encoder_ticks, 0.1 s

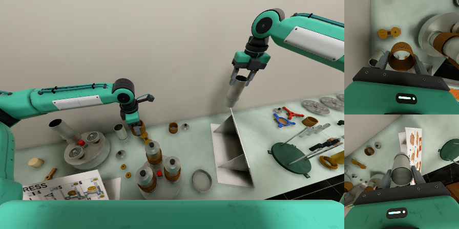R joints 111 51 -95 97 104 -100 52, 588 -296 444, 0 0 -100, -10 -99 0, 55. L joints 89 46 -91 122 89 -89 4, 473 174 268, 0 -1 -100, -95 -30 0, 66. Torso joints 710. Base. Head 0 47. Camera 134 6 721, 68 0 -73, 0 -100 0
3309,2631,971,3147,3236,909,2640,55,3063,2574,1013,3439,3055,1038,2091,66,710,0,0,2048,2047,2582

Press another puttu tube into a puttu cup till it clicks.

3307,2635,971,3143,3236,911,2632,45,3064,2566,1012,3435,3056,1036,2095,66,710,-5,14,2057,2047,2582
